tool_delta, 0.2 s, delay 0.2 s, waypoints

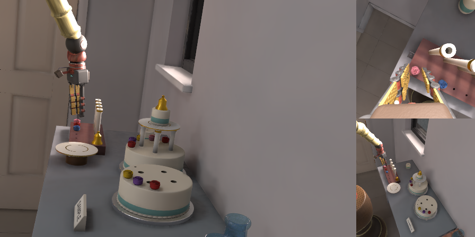R -352 419 1698, 11 99 9, 67 -1 -74, 34. Base. Camera 509, 3 22 97, 99 -15 0

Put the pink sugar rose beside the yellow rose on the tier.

R497501501500499500499 B500500500
